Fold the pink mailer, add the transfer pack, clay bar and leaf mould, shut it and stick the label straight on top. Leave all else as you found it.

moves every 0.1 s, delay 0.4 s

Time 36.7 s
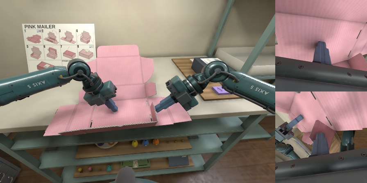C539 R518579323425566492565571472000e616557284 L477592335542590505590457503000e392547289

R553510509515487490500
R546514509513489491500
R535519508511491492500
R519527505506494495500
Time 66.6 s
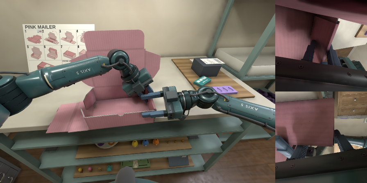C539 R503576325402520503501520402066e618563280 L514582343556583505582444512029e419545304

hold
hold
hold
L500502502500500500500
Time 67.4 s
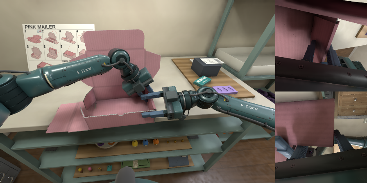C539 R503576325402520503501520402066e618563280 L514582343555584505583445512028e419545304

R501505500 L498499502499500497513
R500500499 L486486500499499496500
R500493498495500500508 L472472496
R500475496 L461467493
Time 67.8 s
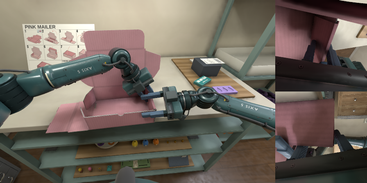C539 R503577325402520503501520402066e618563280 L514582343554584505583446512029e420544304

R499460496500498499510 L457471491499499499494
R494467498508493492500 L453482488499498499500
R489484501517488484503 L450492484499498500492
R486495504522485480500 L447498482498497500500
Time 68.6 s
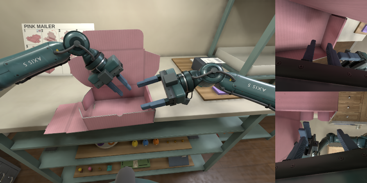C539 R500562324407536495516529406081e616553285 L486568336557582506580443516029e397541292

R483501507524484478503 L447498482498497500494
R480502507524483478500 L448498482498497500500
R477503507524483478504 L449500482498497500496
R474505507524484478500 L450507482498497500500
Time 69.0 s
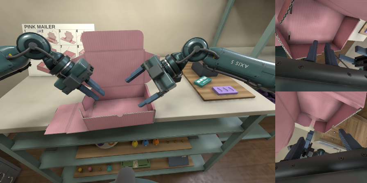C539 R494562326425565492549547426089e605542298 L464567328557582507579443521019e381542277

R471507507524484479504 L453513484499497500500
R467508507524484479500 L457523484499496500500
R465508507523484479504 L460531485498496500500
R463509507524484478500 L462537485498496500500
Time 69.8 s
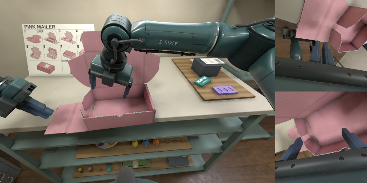C539 R471566332476593526596527494104e563520313 L424577314557582509576443531009e365543241

R490503500 L496535500
R500501500 L502522501
hold
hold
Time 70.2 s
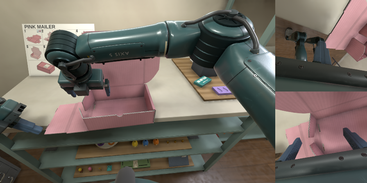C539 R454570333489589544599506513110e538515309 L412594310557581511574443536000e364542231

R500500500
hold
hold
hold
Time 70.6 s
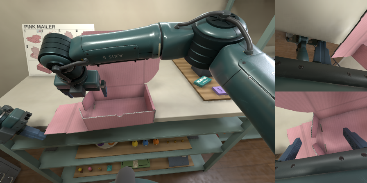C539 R453571333489589545599506512110e535516309 L412601310557582511574443536000e364543232

R500499499
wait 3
R499521500500499500500
R498541499
R498549499
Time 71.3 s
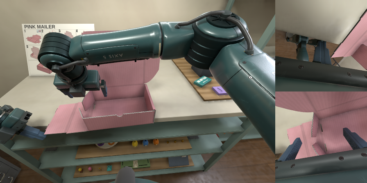C539 R453570333489589544599506512110e535516309 L412601310557582511574444536000e364543231

R498543499
R499534499
R500524499500500500486
R504513500499500501500
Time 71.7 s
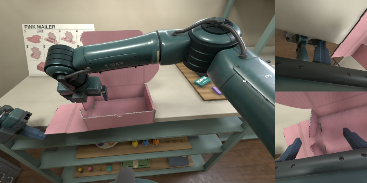C539 R453579333489589544599506513110e534519310 L412601310557582511574444536000e364543231

R505509500498499504476
R505508500496499506500
R505508500496499507479 L501501501
R506508500496500507500 L508502502
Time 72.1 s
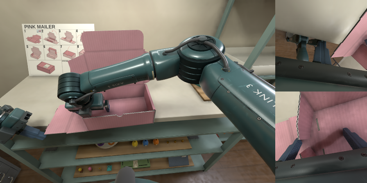C539 R453592333490589545599505513105e532526311 L412601310557582511574444536000e364543232

R505508500496499507500 L515501503
R502508500 L514493503500499500500
L509482503
L506475502501500501500
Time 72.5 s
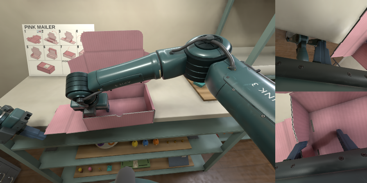C539 R456592333487589544599508513074e537526312 L412601310557582511574444536000e364543232

L506472502503500500500
L510470503505500500500
L513468503506501500500
L515466504507502501500
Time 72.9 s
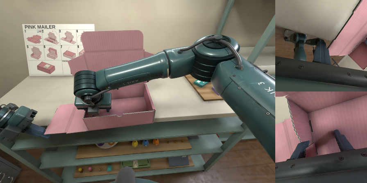C539 R458592333483589542598513514067e541526313 L417598311556582511574444536000e364544233

L517465504508502501500
L520466504509504502500
R502509500497500503505 L522471504509507503513
R502506500492499510500 L517481506509509504500
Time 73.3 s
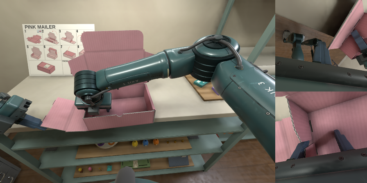C539 R458592333483589542598513514067e541526313 L420586311556581516575442532000e364542232

R502503501486497518508 L511489507509509506523
R503501501483496522500 L507494507508508507500
R504501501483495523506e529520504 L507494506508508507518e501497510
R504500501484494523500e542529501 L509494506506506507500
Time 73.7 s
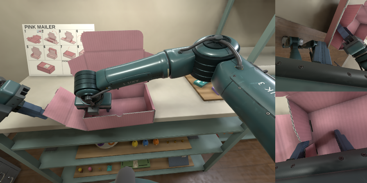C539 R457592333482589541598514514069e541526314 L428572312554581523579442520003e364541234

R505499501485494523506e541538499 L512493505504503506515
R505498501485493524500 L516493505501501505500
R506499501487493522488 L519493505500499505507
R506504501492495514500 L522494505499499505500
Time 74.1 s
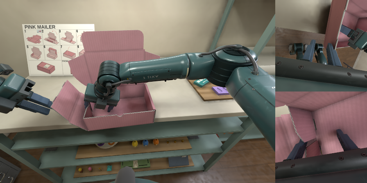C539 R458588333456587522590542513079e557532316 L432568314549583527585448503035e364541239

R505508501497498506479 L522495504499499504500e508494527
R504510500 L514497502
R504510500499500501490 L507500501499499501507
R505511500499500500490 L510504503497500500500
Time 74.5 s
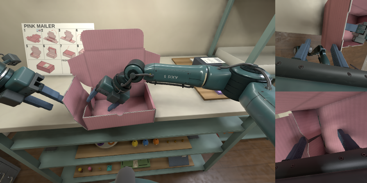C539 R460584334429570501570571510078e572546314 L438564316543586529590455500054e366540247

R505511501499500499490 L519507505495500499507
R506512501499500499483 L523513506493500499500
R506512501499500499474 L522516505492500499500
R506511501 L519521504492500499500
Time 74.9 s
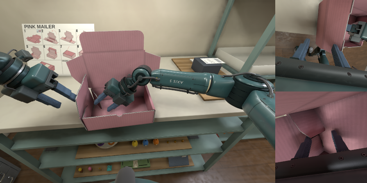C539 R462587334425566498566575509051e575551313 L444563317539588528591459501061e368539256

R505510500500500499479 L516523503493499499490
R505510500 L512525502492499501500
R506506500 L509526501491499504477
R514488502 L503527500490500510500
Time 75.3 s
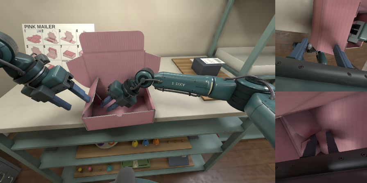C539 R464590334425566498566575509021e577552312 L453567319540590520591459504068e373540265

R526470503499500498500 L500525498488500517493e522495529
R534459502502500493500 L499522494485501527500
R538460497504500486500 L497518490482503534495
R541464494506500480500e510476497 L494513492480504528500e541489537
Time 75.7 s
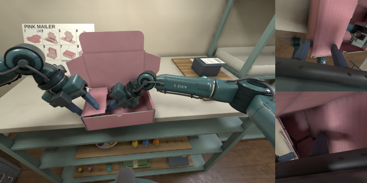C539 R467592335425566498566575509000e579554311 L458577319538592509591461510051e377544272

R544466494507499477500e510456493 L492508496479503516469e528487523
R545467494507499476500e509447491 L491505499480501503500e514487509
R542467494507500477500e506453490 L492503499481499495500e504495502
R527481496504500485500e502476494 L493506498482497491500e499506499
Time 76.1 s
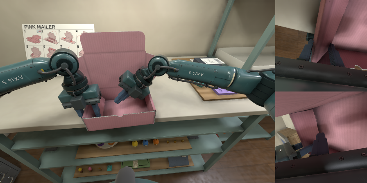C539 R479578335432573500573568511000e587543309 L458586317505599489599496513040e390541287

R511493499501500494500 L495508498485496491500
L497507498491498495496
L498504499496499498500
R499500501
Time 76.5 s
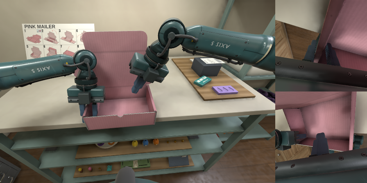C539 R497564332459591508590539517000e591526306 L456587317497593463599507510021e397536293

hold
hold
hold
R499501501
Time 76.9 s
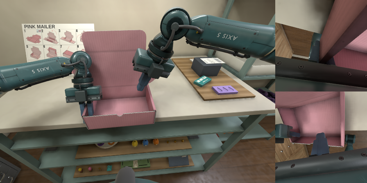C539 R500562331464593509592535517000e591523305 L455588316506587452599499512010e396539292

R498501501
hold
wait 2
L498506499
L498509499
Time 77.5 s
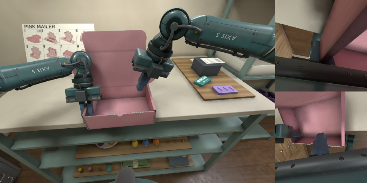C539 R500562331464593509592535517000e591523305 L455588316506587452599500512010e396538292

L498512499
L498515499
L498516499497499500500
L498517499
hold
L497516498
hold
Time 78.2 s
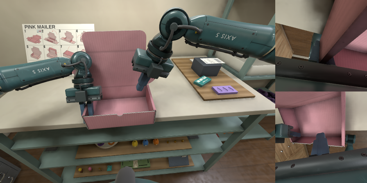C539 R500562332464593509592535517000e591523306 L455588317506588452599500512010e396539292

hold
R521501502502501497510 L501510507
R544501502505503494512 L504506516
R556501502506504493500 L509505524494499500496
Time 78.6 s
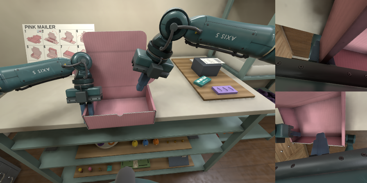C539 R500562332464593509592535517000e591523306 L455589317506589454599500512010e396539292

R555501501506504493511 L511505526
R554501501506503492500 L511506528495501499500
R554501501506503492506e531502470 L511506528e534494517
R554501501506504493500e529503468 L510505525
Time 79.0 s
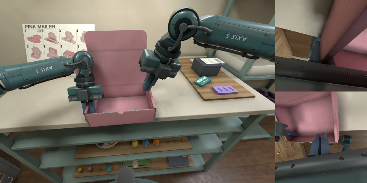C539 R509562332468594513594530516007e597523302 L456589320506589454599500513010e398539294

R555501501506504493506e529506466 L508505520495501499514
R554501501505504493500 L505506511
R551500500505503493500 L502503503
R532500500503502495500 L500491496497501500500
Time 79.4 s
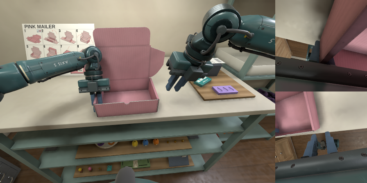C539 R532562332478595523597519514024e612525290 L460589332506589454599500513010e409537300

R512501501 L500476493501501500504
L500466492512501501500e479471488
L499464491523501502500
L496468489526498502500
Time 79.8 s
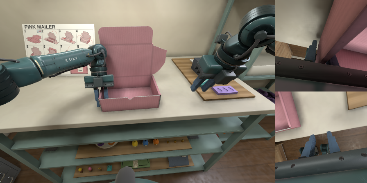C539 R555562331489594532599509510030e623529275 L463589338506588453599500512024e416536303

L490473488525494501504
L480480484520487501500
L472486479515481499500
R500500500 L463493476510476498500
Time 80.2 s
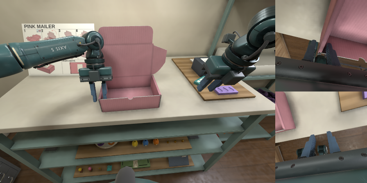C539 R558562331491594533599506509030e624529273 L463577334503595468599501511028e408527298

L458497474508473496500e457502452
L456498473506471496500
L456497472506471496503
L455498473506471496500
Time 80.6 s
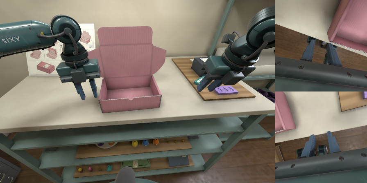C539 R558562331491594533599506509030e624529273 L455568328504600499596496527032e392520285

L454498473506470496500
L454498474506471496500
L454498473507471496503
L454498473507471496500
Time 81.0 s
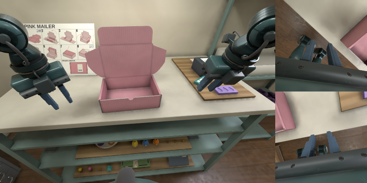C539 R558562331491594533599506509030e624529273 L437566317507599513577486562034e374523264

L453498473506470496500
L453497473506471496500
L454497473506471496500e507531450
L453497472506471496500e511532455
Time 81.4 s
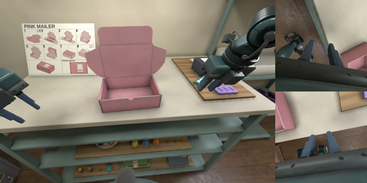C539 R558562331491594533599506509030e624529273 L418565306506596526543474586038e365533238

L456498474506473496503e514527462
L472499484504482498500e509517476
L489500494
hold
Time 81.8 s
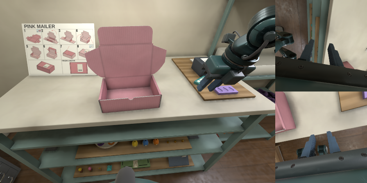C539 R558562331491594533599506509030e624529273 L398564294499593536502464593038e365545215

hold
hold
hold
hold
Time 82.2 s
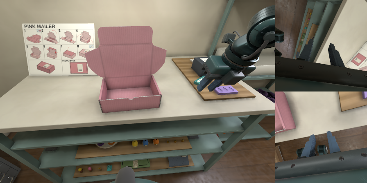C539 R558562331491594533599506509030e624529273 L386563287492591541476459588041e369553204

hold
hold
R501500499
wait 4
B500498499
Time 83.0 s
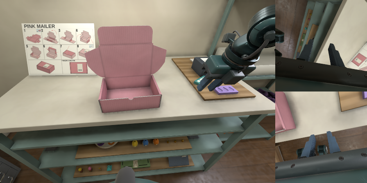C539 R558562331491594533599506509030e624529273 L386563287492591540476459588041e369553204

B501495497
B502492496
B503489494
B503485492
B504481490
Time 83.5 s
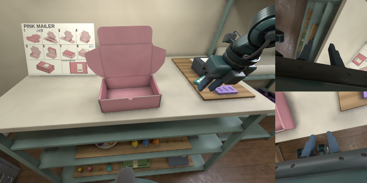C539 R558562331491594533599506509030e624529273 L386564287492591540476459588041e369553204

B505478489
B505476488
B506473486
B506471484
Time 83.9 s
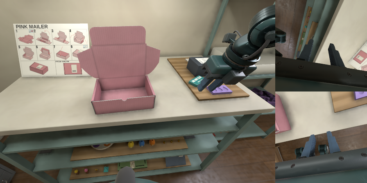C539 R558562331491594533599506509030e623529273 L386564287492591540476459588041e368553204

B507468483
B507466482
B507464481
B508463480
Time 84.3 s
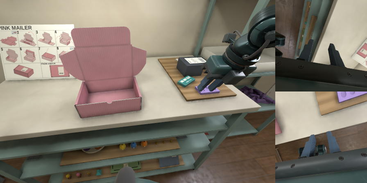C539 R558562331491594533599506509030e622529273 L386564287492591540476459588041e368553203

B508462480
B508460480
B508459479
B508459479
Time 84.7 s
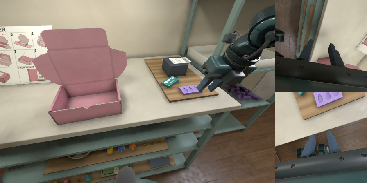C539 R558562331491594533599506509030e622529273 L386564287492591540476459588041e367553203

B509460478
L500500500 B509460479
B508460479
B508460479
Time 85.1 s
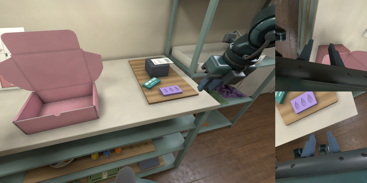C539 R558562331491594533599506509030e621529273 L385563287492591540477459588041e367553203

B508462480
B508464481
B507465482
B507466482
